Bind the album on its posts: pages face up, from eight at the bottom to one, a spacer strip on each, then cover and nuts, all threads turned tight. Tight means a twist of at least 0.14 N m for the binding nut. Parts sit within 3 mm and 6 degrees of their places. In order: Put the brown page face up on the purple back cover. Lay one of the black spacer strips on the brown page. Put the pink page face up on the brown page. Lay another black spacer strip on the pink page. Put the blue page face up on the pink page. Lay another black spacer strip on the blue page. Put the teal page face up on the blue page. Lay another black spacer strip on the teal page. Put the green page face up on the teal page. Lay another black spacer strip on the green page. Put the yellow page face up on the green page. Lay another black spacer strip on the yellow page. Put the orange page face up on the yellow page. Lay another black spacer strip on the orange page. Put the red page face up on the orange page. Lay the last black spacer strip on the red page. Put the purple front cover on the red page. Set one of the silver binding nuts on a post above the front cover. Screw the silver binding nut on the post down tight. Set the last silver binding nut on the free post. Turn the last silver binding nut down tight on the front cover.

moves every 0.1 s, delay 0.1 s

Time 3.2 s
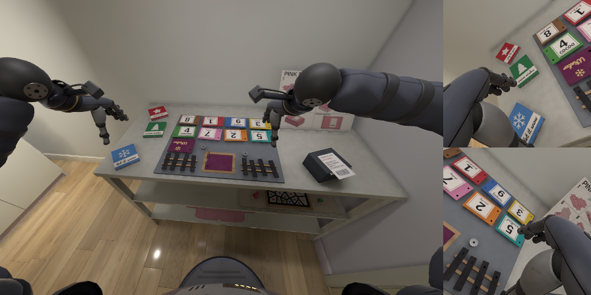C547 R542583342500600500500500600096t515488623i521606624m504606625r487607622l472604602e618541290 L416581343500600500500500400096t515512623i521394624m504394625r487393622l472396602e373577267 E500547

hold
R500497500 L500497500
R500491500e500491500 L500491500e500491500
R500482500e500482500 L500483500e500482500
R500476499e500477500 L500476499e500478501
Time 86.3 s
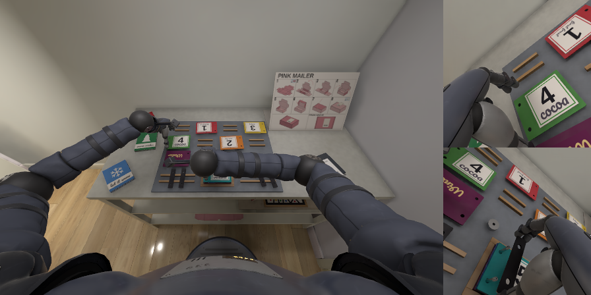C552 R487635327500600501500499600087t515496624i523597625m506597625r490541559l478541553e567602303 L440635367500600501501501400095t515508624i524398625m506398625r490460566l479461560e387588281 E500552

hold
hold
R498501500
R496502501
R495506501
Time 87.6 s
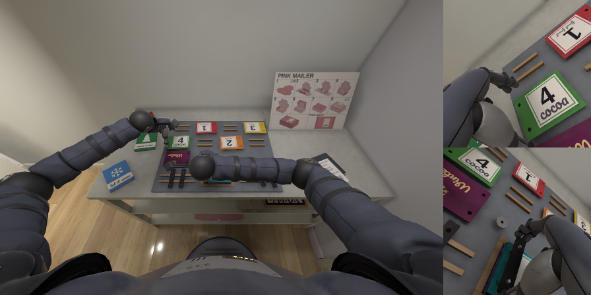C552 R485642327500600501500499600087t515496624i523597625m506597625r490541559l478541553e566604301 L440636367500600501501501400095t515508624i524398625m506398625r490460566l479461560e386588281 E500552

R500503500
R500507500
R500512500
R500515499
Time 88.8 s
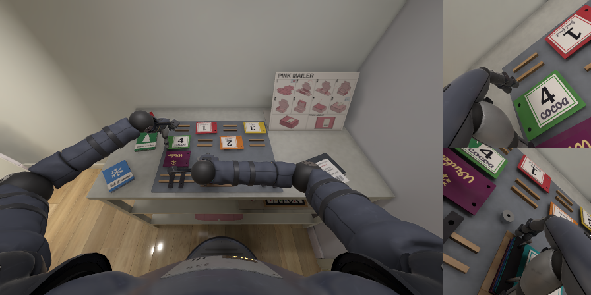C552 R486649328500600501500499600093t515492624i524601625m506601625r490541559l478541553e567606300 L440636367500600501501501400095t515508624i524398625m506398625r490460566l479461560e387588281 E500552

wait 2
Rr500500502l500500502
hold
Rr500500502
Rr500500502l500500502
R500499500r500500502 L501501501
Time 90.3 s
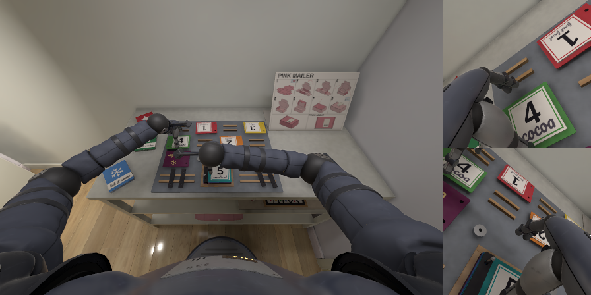C552 R493636337500600501500499600096t515491624i524602625m506602625r490540566l479539560e572600303 L447645375500600501506501400095t515508624i524398625m506398625r490460566l479461560e396594288 E500552

R536499541e529489498
R536500542e526489498
R536500542e523489498
R536499541e520489498
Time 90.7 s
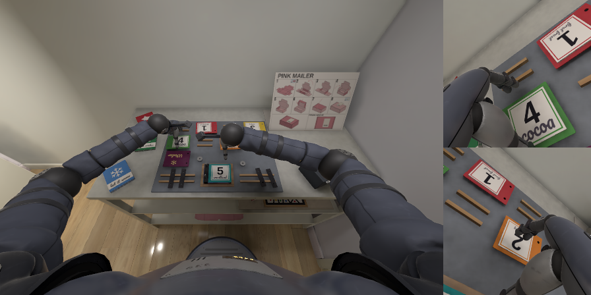C552 R509636355500600501500499600096t515491624i524602625m506602625r490540566l479539560e584595303 L447645375500600501506501400095t515508624i524398625m506398625r490460566l479461560e396594288 E500552

R535500540e517490498
R535500541e513490499
R536499542
R536500541
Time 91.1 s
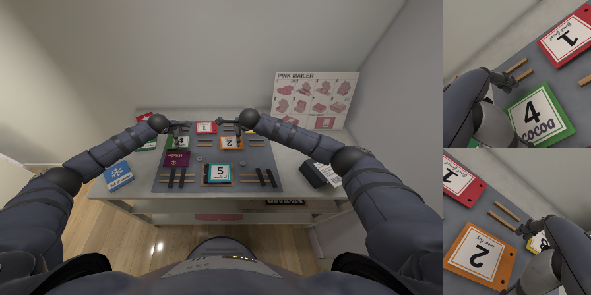C552 R524636373500600501500499600096t515491624i524602625m506602625r490540566l479539560e591590303 L447645375500600501506501400095t515508624i524398625m506398625r490460566l479461560e396594288 E500552

R535501541
R535503541
R534511539
R531519535
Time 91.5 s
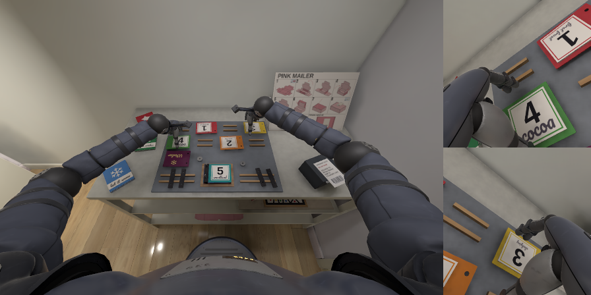C552 R539637391500600501500499600096t515491624i524602625m506602625r490540566l479539560e592587304 L447645375500600501506501400095t515508624i524398625m506398625r490460566l479461560e396594288 E500552

R523520526
R514516516
R505509507
R501503502501500500500
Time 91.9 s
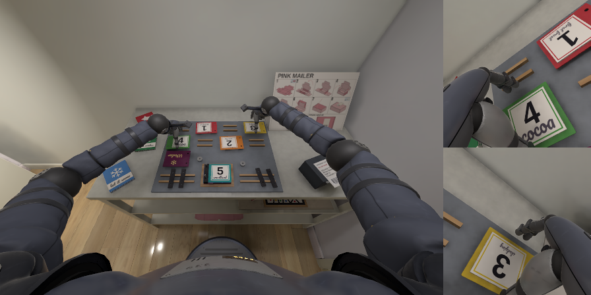C552 R548645400500600500500500600096t515491624i524602625m506602625r490540566l479539560e588587305 L447645375500600501506501400095t515508624i524398625m506398625r490460566l479461560e396594288 E500552

hold
hold
hold
L500501499
L500504498
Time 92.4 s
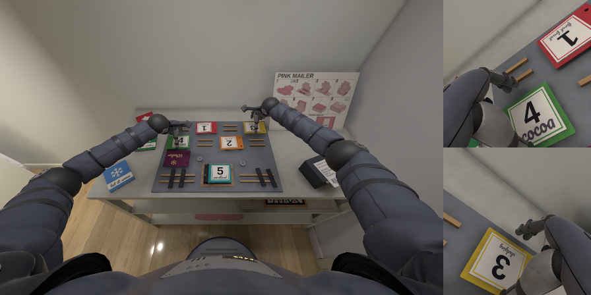C552 R548645401500600501500499600096t515491624i524602625m506602625r490540566l479539560e587588306 L447645375500600501506501400095t515508624i524398625m506398625r490460566l479461560e396594288 E500552

L500509498
L500513499
L500514500
L500511500
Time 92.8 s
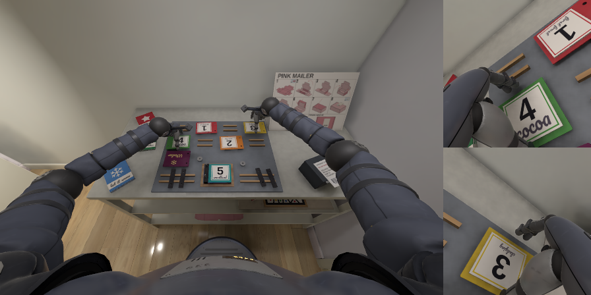C552 R548645401500600501500499600096t515491624i524602625m506602625r490540566l479539560e587588306 L447649375500600501506501400095t515508624i524398625m506398625r490460566l479461560e397596287 E500552

L501506500
hold
hold
Lt500496500i500504500m500504500
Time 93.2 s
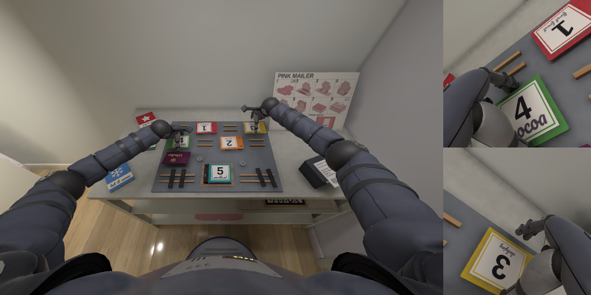C552 R548645401500600501500499600096t515491624i524602625m506602625r490540566l479539560e587588306 L447652375500600501506501400095t515508624i524398625m506398625r490460566l479461560e397597287 E500552

Lt500495500i500505500m500505500
Lt500495500i500505500m500505500
Lt500499500i499500500m500500499
Lt500495501i500502500m500501500r500500499l500500499
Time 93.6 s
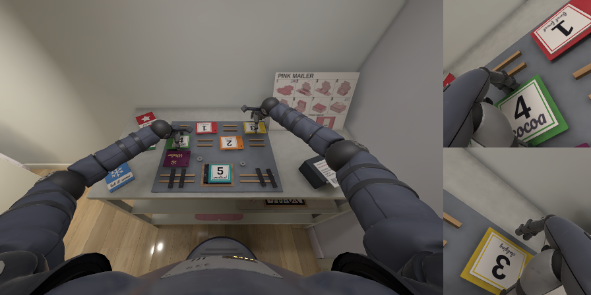C552 R548645401500600501500499600096t515491624i524602625m506602625r490540566l479539560e588588306 L447652375500600501506501400088t515505624i524403625m506402625r490460566l479461560e397597287 E500552

Lt500490502i500504501m500503500r500500497l500500497
Lm500504501
Lt500490501i500506501m500506500r500500497l501500497
Lt500491501r500500497l501499498
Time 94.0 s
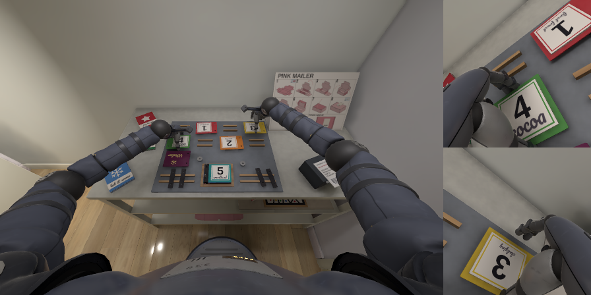C552 R548645401500600501500499600096t515491624i524602625m506602625r490540566l479539560e587588306 L447652375500600501506501400086t515503625i524402625m506402625r490460563l479461557e397597287 E500552

Ll501499498
Lr500500497l500500498
hold
L500496499r500499497l500500498
L502489498e496494501
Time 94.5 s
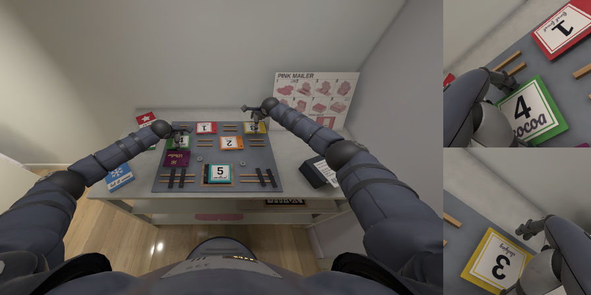C552 R548645401500600501500499600096t515491624i524602625m506602625r490540566l479539560e587588306 L447652375500600501506501400086t515504624i524403625m506403625r490460560l479460554e397597287 E500552

L509478492e495491503
Re501497501 L518469484r500499498l500499498
L527468476500501500500
L534472470
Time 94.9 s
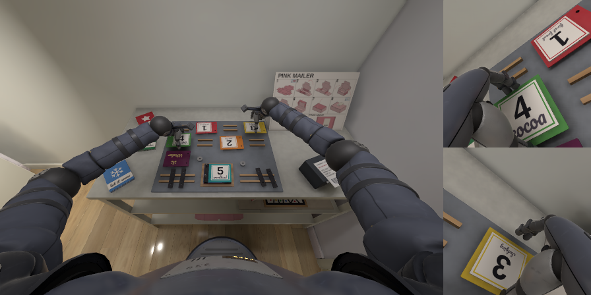C552 R548645401500600501500499600096t515491624i524602625m506602625r490540566l479539560e588587306 L451643371500600501506501400086t515504624i524403625m506403625r490459557l479460552e396594287 E500552

L539483465500502500500r499499499l500499499
L540492464
L541498464499502500500
L541500464
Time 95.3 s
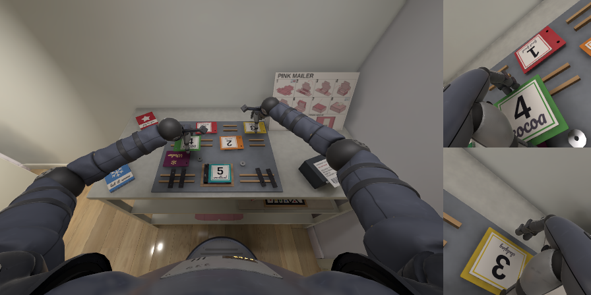C552 R548645401500600501500499600096t515491624i524602625m506602625r490540566l479539560e588587306 L467635357500600502504502400086t515504624i524403625m506403625r490458556l478458551e399596289 E500552

L541501463e522512508
L541500463500501500500e525511509
L540500464500502500500
L538500465
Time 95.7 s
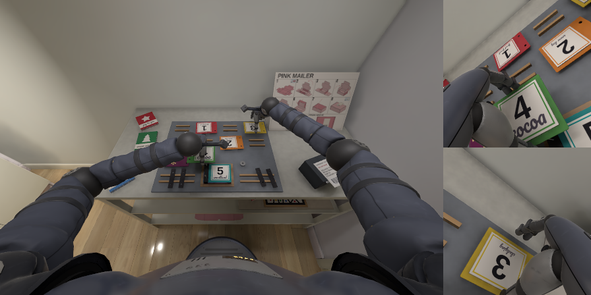C552 R548645401500600501500499600096t515491624i524602625m506602625r490540566l479539560e588587306 L484635341500600502503502400086t515504624i524403625m506403625r490458556l478458551e408601292 E500552

L532500471499501500500
L524500479499501500500
L513500488
L505500495500501500500
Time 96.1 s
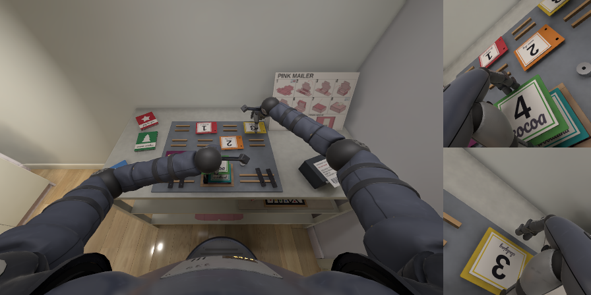C552 R548645401500600501500499600096t515491624i524602625m506602625r490540566l479539560e588587306 L498635329500600501501501400086t515504624i524403625m506403625r490458556l478458551e420607294 E500552

Lt501490502i499505501r500499500
hold
hold
hold
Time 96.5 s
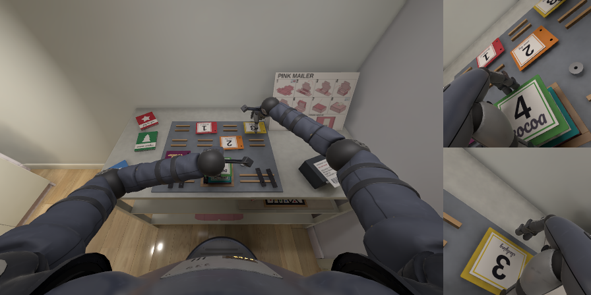C552 R548645401500600501500499600096t515491624i524602625m506602625r490540566l479539560e588587306 L500635328500600501500501400086t515504625i524403625m506403625r490457556l478458551e421607294 E500552

L500501500
L499502501
L499506500
L500509500
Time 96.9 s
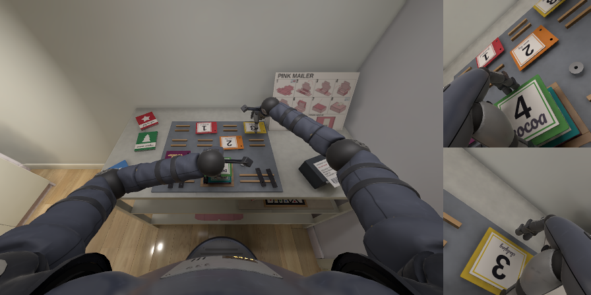C552 R548645401500600501500499600096t515491624i524602625m506602625r490540566l479539560e588587306 L499636328500600501500501400086t515504625i523403626m506403625r490457556l478458551e421607294 E500552

L500511500
L500511500
L500509499
L500505500e500499501
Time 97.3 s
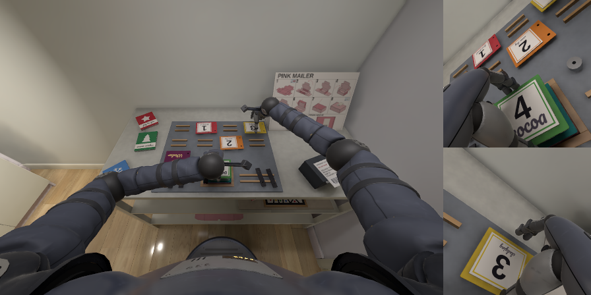C552 R548645401500600501500499600096t515491624i524602625m506602625r490540566l479539560e588587306 L499641328500600501500501400086t515504625i523403626m506403625r490457556l478458551e420609292 E500552

L500502500
Lt500491501i500505501m500504501
hold
hold
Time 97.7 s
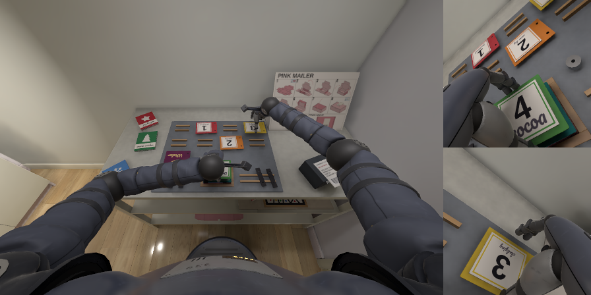C552 R548645401500600501500499600096t515491624i524602625m506602625r490540566l479539560e588587306 L499641328500600501500501400086t515504625i524403626m506403625r490457556l478458551e420608292 E500552

L500503500
L500507500t499493501i500504501l500500501
L500512500m500504500r500500501
L500515500r500501501l501501501
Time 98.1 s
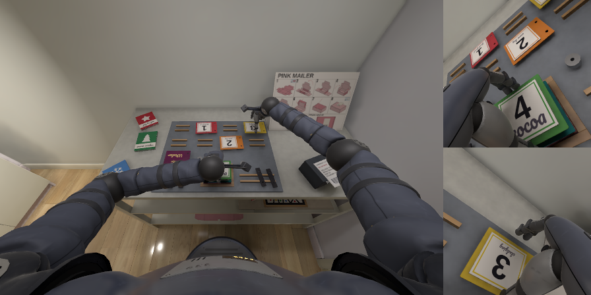C552 R548645401500600501500499600096t515491624i524602625m506602625r490540566l479539560e588587306 L499643328500600501500501400086t515504625i524403626m506403626r490457556l478458551e420609292 E500552

L500512499t500493501i500504500m500503500r500501501l501501501
L500506500t500495501i500503500m500502500
L500502500t500498500i500501500m500501500r500499500l500499500
Lt500501500i500499500m500499500r500499499
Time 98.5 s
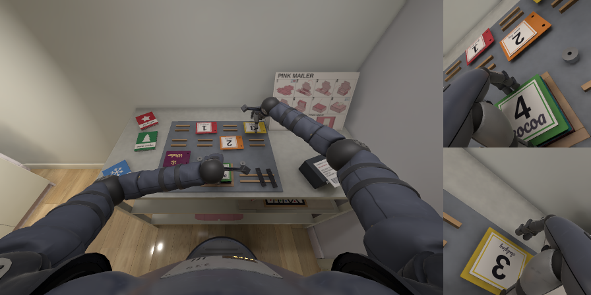C552 R548645401500600501500499600096t515491624i524602625m506602625r490540566l479539560e588587306 L499648328500600501500501400087t515505625i524403625m506403626r490458557l478459552e419610290 E500552

Lt500502500i500497500m500498500
Lt500502500i500498501m500497500
hold
Lt500501500i500499500m500498500r500502503l500501501
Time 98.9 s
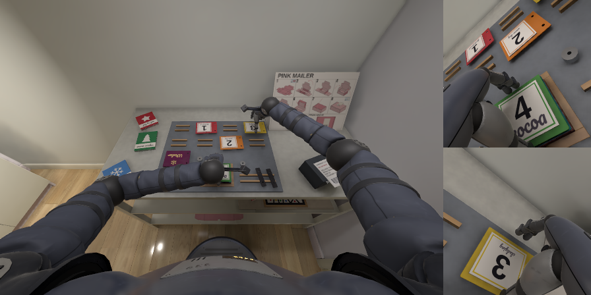C552 R548645401500600501500499600096t515491624i524602625m506602625r490540566l479539560e588587306 L499648328500600501500501400092t515507624i524399626m506400626r490457556l478458552e419610290 E500552

Lt500501500m500498500r500501503l501503503
Lr500502507l500501503
Li500497499r500501505l501501505
Lr500501505
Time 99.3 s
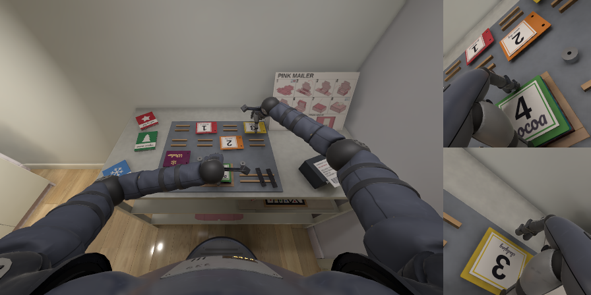C552 R548645401500600501500499600096t515491624i524602625m506602625r490540566l479539560e588587306 L499648328500600501500501400093t515508624i524402627m506398626r490459562l478460555e419610290 E500552

Lr500500502l501501503
Lr500500502
L500499500l500500501
L500495500l500500501
L497489500l500500501
